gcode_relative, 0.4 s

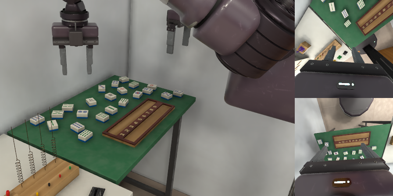R 387 -217 294, 0 0 -100, 0 100 0, 110. L 525 121 275, 0 0 -100, -71 -71 0, 52. Base. Camera 2 674 568, 43 -79 -44, -86 -51 6

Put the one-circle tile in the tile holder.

T1 G91 G1 X0.4 Y0.7 Z0.0
T2 G91 G1 X0.5 Y0.7 Z-0.2
M100 (base) 34.2 9.8 2.2
